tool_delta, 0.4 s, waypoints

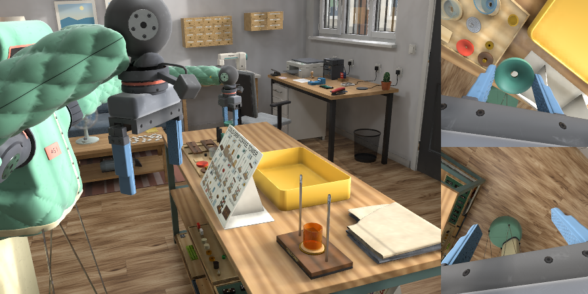R -110 222 566, 0 100 0, -45 0 -89, 110. L 23 485 1795, 1 100 0, 63 0 -78, 57. Base. Camera 742, -1 32 95, 100 5 0

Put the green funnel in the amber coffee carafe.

R500500500 L477566435500500496490 B500500500
